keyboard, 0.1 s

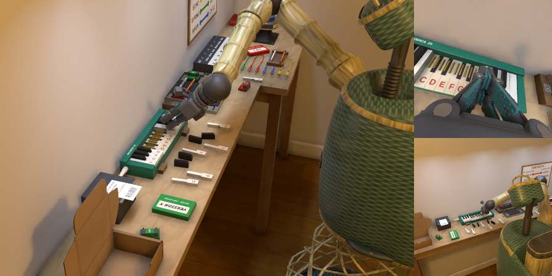R -104 901 1487, -69 69 21, 29 -1 96, 0. Camera 973, 2 54 84, 100 -3 0

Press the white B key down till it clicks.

> f1
